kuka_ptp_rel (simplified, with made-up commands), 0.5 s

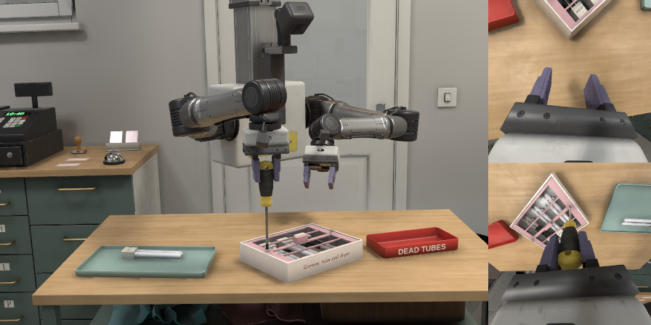R joints 103 40 -91 48 -88 102 35, 658 -441 221, -1 0 -100, -46 -89 0, 31. L joints 87 11 -86 107 -123 66 51, 483 -138 126, 41 -50 -76, -77 -64 1, 56. Torso joints 250. Base. Camera 1667 -1161 496, -82 54 -19, 55 83 -3

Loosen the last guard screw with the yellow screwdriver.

R: PTP_REL {A1 0.54, A2 0.84, A3 -1.18, A4 1.25, A5 0.93, A6 -0.87, A7 -57.61}
R: GRIP(21.4)
L: PTP_REL {A1 -0.04, A2 -0.04, A3 -0.03, A4 -0.03, A5 -0.06, A6 -0.02, A7 0.03}
